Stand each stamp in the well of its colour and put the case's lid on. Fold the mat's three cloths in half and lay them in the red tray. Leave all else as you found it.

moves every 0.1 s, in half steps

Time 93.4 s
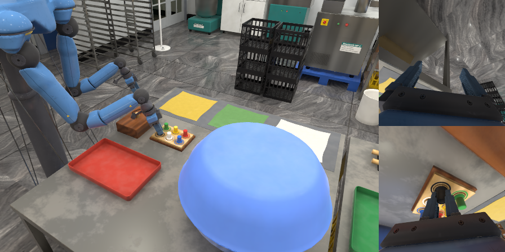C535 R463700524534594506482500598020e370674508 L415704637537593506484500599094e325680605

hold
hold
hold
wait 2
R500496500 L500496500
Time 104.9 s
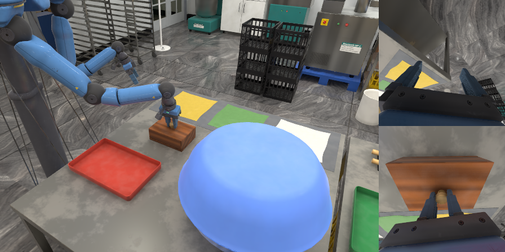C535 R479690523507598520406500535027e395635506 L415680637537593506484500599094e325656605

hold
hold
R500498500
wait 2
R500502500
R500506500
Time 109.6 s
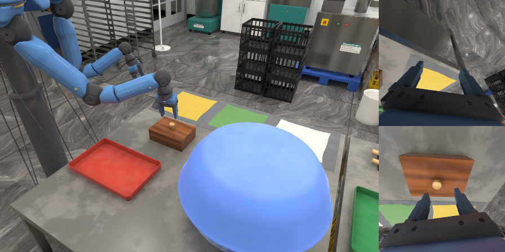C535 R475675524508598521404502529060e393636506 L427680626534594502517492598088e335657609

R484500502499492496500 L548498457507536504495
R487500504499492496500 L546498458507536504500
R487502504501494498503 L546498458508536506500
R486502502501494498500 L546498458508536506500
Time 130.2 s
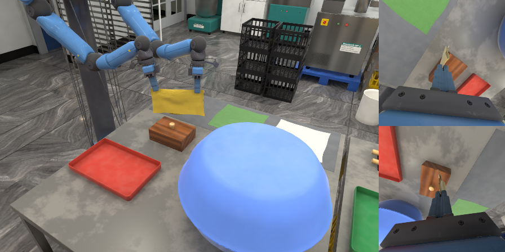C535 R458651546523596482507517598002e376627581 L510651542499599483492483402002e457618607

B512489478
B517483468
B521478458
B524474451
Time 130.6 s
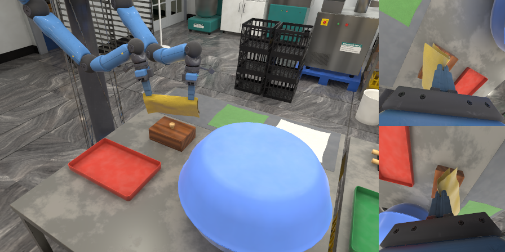C535 R448651529521596479516518597002e368627569 L499652520497598482484482403002e451618588

B526472446
B527471443
B528471442
B527472443
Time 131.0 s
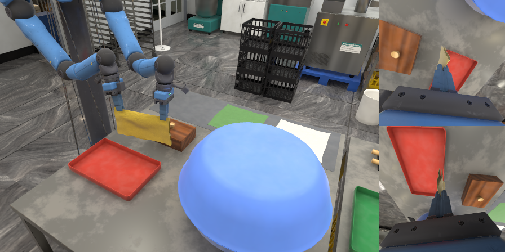C535 R420651495517596476533517593002e349627550 L469652477494598484467483407002e433618553

B525473446
B523475451
B521479457
B517483466
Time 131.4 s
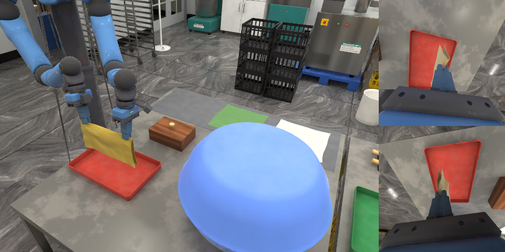C535 R390651470514596474547517587002e329627536 L436652446492599485453483413002e414618526

B512488476
B507494486
hold
hold
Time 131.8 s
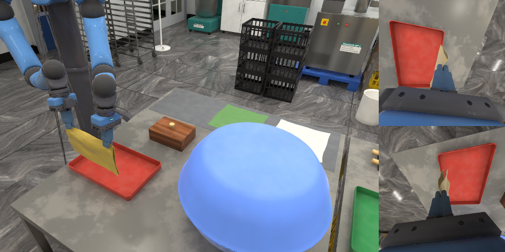C535 R380651464512596473551517584002e323627532 L425652437491599485448483416002e407618518

hold
hold
hold
hold
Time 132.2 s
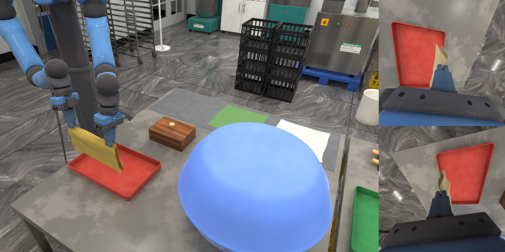C535 R382651465512596473551518584002e323627533 L426652438491598485449482416002e407618519

hold
hold
hold
hold
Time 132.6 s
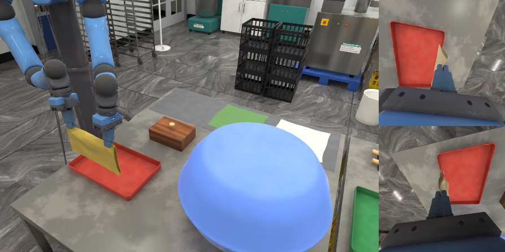C535 R381651464512596473551517584002e323627532 L426652437491598485449483416002e407618518

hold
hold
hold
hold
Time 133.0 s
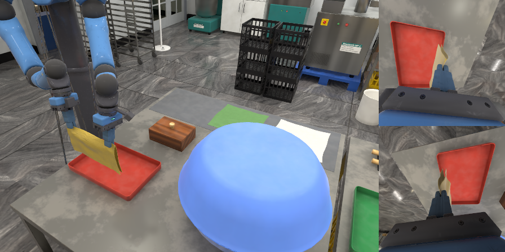C535 R381651464512596473551517584002e323627532 L426652437491598485449483416002e407618519

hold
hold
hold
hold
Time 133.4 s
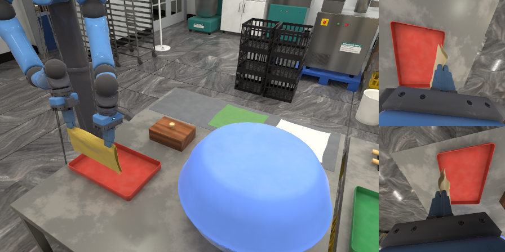C535 R382651464512596473551517584002e323627532 L426652437491598485449483416002e407618519

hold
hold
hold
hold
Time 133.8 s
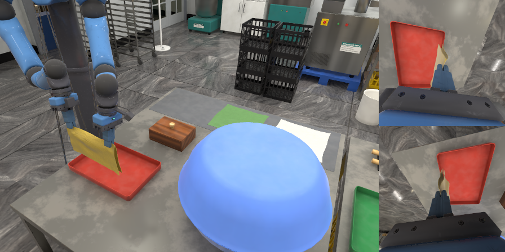C535 R381651464512596473551517584002e323627532 L426652437491598485449483416002e407618519

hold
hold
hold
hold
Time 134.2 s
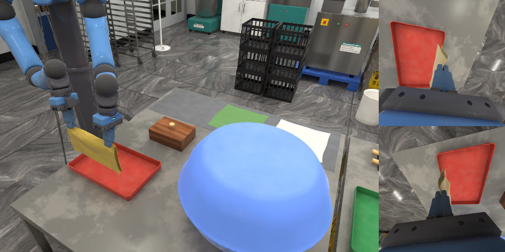C535 R381651464512596473551517584002e323627532 L426652437491598485449483416002e407618519

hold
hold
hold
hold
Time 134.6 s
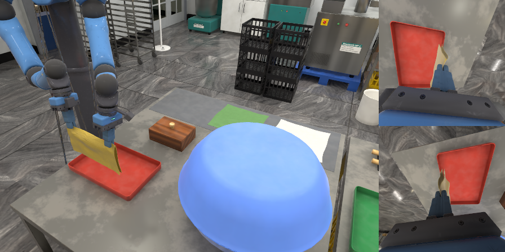C535 R381651464512596473551517584002e323627532 L426652437491598485449483416002e407618519

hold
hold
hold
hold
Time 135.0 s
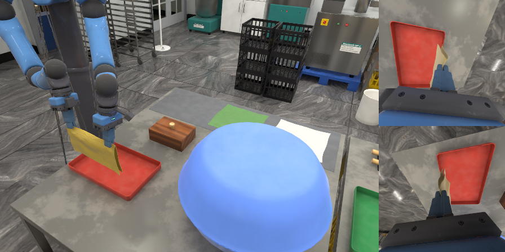C535 R381651464512596473551517584002e323627532 L426652437491598485449483416002e407618519

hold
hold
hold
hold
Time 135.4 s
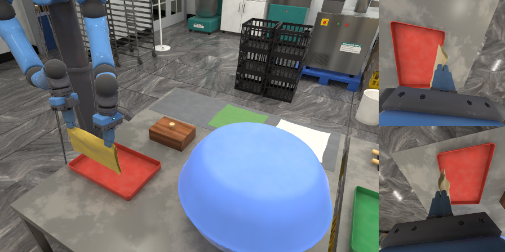C535 R381651464512596473551517584002e323627532 L426652437491598485449483416002e407618519

R496500499 L496500499 B500500501
R489500498500502500500 L487500496500502500500 B501500504
R483498497500504500500 L480498491500504500500 B501500508
R477498496500506500500 L472498489500506500500 B502500511
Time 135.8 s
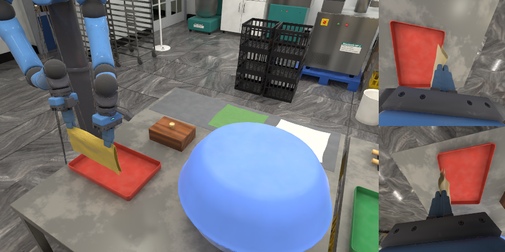C535 R381651464512596473551517584002e323628532 L425652437491598485449483416002e407618519

R471500495500506500500 L465500486500506500500 B502500514
R467500495500506500500 L461500482500506500500 B503500517
R463498493500508500500 L455498480500508500500 B503500519
R459500493500510502500 L451498480500508500500 B503500520
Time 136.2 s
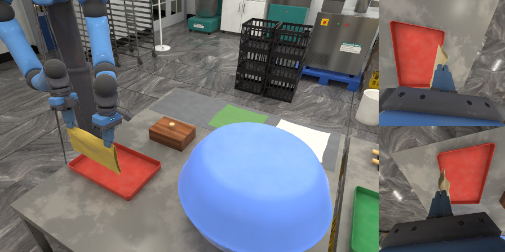C535 R381651464512595473551517584002e323630531 L425652437491599486449483416002e407616519

R457500491500510502500 L449500480498508500500 B503500521
R457498492500508500500 L450498479498510500500 B503500521
R457500494500508500500 L450498480500510500500 B503501521
R457500493500508500500 L451498481500508500500 B503501520
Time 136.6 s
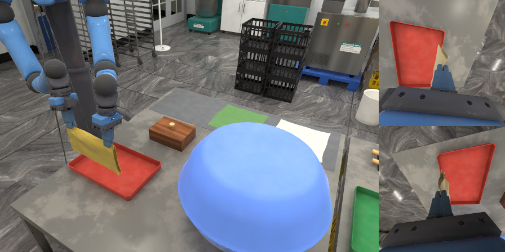C535 R381651464512596473551517584002e324634529 L425652437491598485448483416002e408614520

R462500494500508500500 L455500482500508500500 B503500519
R468500493500508500500 L459500483500508500500 B503500517
R470498493500506500500 L466498485500506500500 B503500515
R476500496500504500500 L472498488500504500500 B502500512
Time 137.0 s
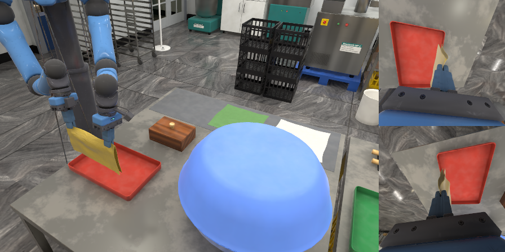C535 R381651464512595473551517584002e324636527 L425652437491599485448483416002e408612520

R484500498500504500500 L480498492 B501500509
R490498500 L488500496498502500500 B501500505
hold
hold
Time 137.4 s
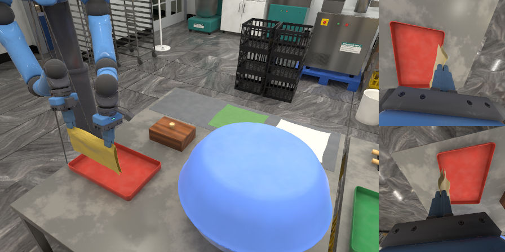C535 R381651464512595473551518584002e324637527 L426652437491598485449482416002e409612521

hold
hold
hold
hold
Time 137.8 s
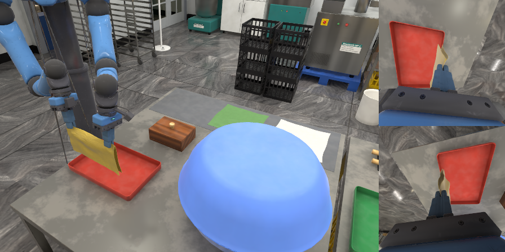C535 R381651464512595473551517584002e324637527 L426652437491598485449482416002e409612521

hold
hold
hold
hold
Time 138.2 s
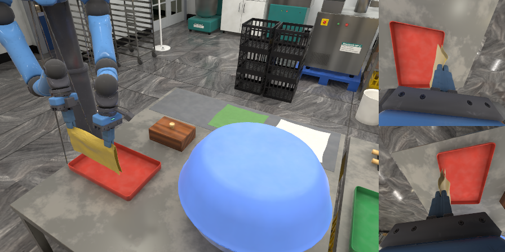C535 R381651464512595473551517584002e324637527 L426652437491598485449482416002e409612521

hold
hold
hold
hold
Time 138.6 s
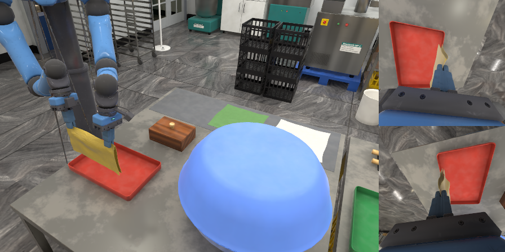C535 R381651464512595473551517584002e325637527 L426652437491598485449482416002e409612521

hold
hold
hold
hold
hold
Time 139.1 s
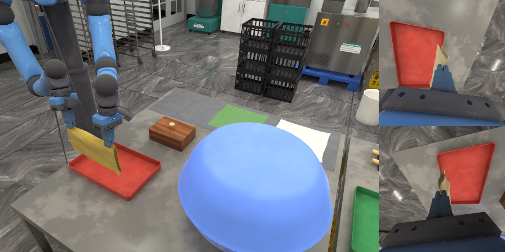C535 R381651464512595473551517584002e325637527 L426652437491598485449482416002e409612521

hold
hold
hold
R500508500 L500506500
R500516498 L500514498
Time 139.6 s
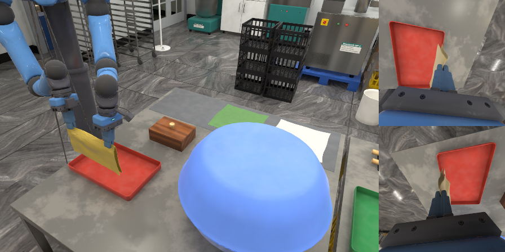C535 R381652464512595473551517584002e324637527 L426653437491598485449482416002e409612521

R500524496 L502524496
R500530494 L502530494
R502538492498500502500 L504536492498500500500
R502542492 L504542492
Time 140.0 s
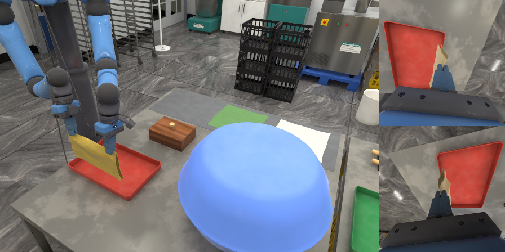C535 R382660463511595472551518584002e323638528 L426660436491598484449482416002e409612521

R504544492498500500500 L504544492498498502500
R504544492498500500500 L506544492496498502500
R504544494498500502500 L506544496
R504544498496498502500 L506544500498500500500
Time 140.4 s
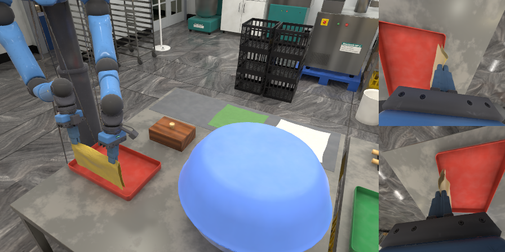C535 R383670461511595471550520584002e322639529 L427671434490598483450480416002e410611521

R508540506 L510540506498500502500
R512536514496500502500 L512538514496500502500
R514534522 L516534522496500502500
R515532530496500502500 L517530528496500502500
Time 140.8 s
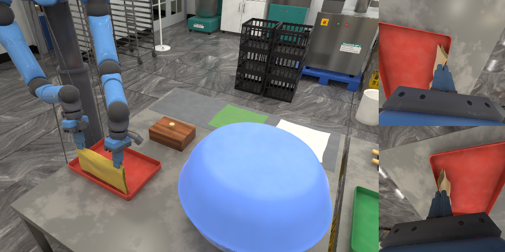C535 R385677463510595469550522584002e321641533 L430678437488597481450478416002e411616524

R517530532496500502500 L517530532496500502500
R517530532496500502500 L517532532496500502500
R515532532 L517530530496500502500
R517532532498500502500 L517530530496500502500
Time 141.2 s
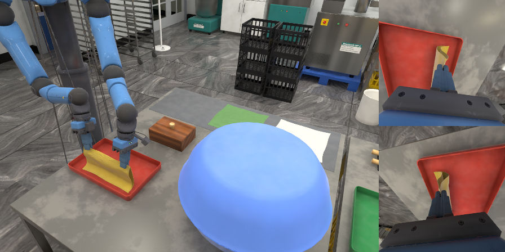C535 R390685471508594466549526583002e321643538 L434686445487597477451474417002e412624531

R517530532496500502500 L517532532496500502500
R517530532496500502500 L517532532
R515530532496500502500 L517530532496500502500
R515530532496500502500 L517528530496500502500
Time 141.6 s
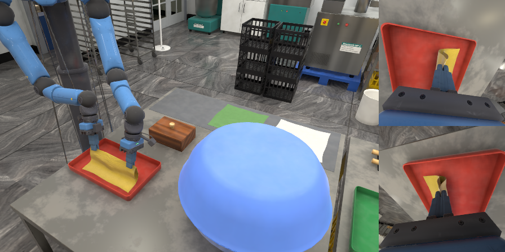C535 R393692479507593463548529582002e322644542 L438693452485596475451471418002e413631538

R517530532496500502500 L517530532496500502500
R517530532 L517530532496500502500
R517530530498500502500 L517532530496500502500
R515530530496500502500 L517530528
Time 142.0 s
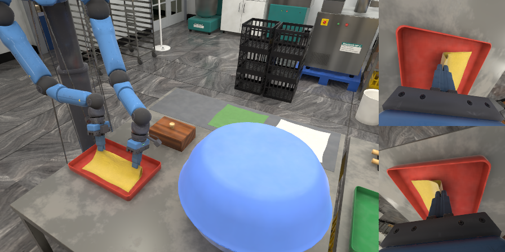C535 R397699485505592461548532582002e323645545 L442700459484595472452468419002e414636544

R513524526496500502500 L513526526498500502500
R512520522498500502500 L512520522496500502500
R510514516 L510514516
R506510512 L506510512
